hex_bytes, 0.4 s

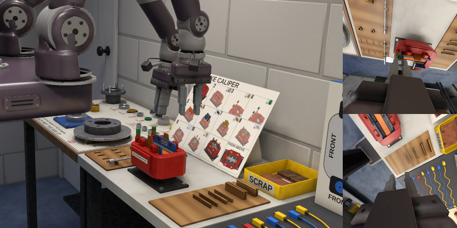R 59 301 1217, 1 100 0, 98 -1 22, 28. L -21 365 1459, -15 99 -8, 53 1 -85, 13. Base. Camera 557, 1 25 97, 100 -4 0

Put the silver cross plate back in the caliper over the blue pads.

7F7802801800800800B3E6ADAC79747E77487E9FFF800800800
